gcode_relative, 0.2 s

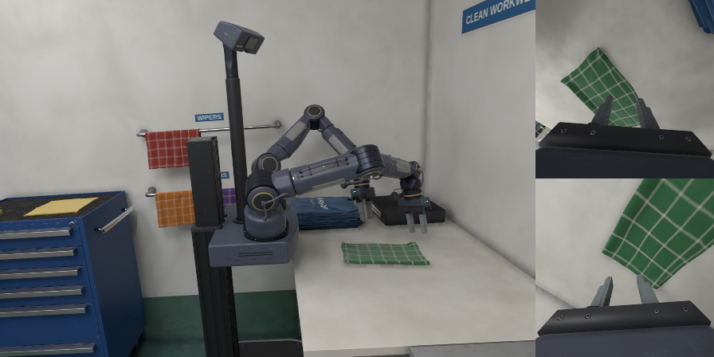R 625 -45 902, 11 -20 -97, -51 83 -23, 42. L 469 103 912, 6 -31 -95, 73 66 -17, 43. Base. Camera 119 -1312 1420, -3 97 -22, 100 2 -7

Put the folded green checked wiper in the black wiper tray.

T1 G91 G1 X0.6 Y-12.4 Z-0.4 A2.0 B2.8 C6.3 S42.5
T2 G91 G1 X19.2 Y0.2 Z-0.4 A3.0 B-1.2 C-7.0 S42.8
